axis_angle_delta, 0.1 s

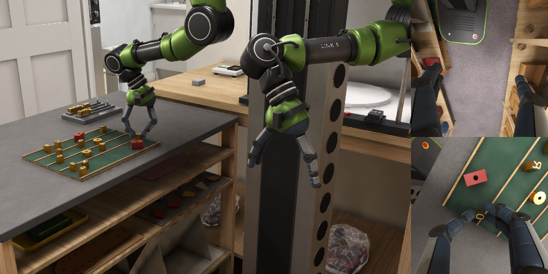R 115 -416 38, 20 4 -98, 72 -68 12, 15, tips 0 -16 145, 12 16 146, -12 17 146. L 224 190 139, 0 0 -100, 0 100 0, 126, tips 0 75 145, 12 -74 147, -12 -74 147. Base. Camera 955 643 533, -69 -63 -36, -68 74 0

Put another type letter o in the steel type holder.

right position: 0.0 0.0 -0.4; rotation: -1.00 -0.04 -0.07 0.1; gripper: 1.0; thumb: 0.0 0.1 0.0; index: 0.0 -0.2 0.0; middle: 0.0 -0.3 0.0
left position: 0.0 0.0 0.0
base: 0.0 0.0 0.0
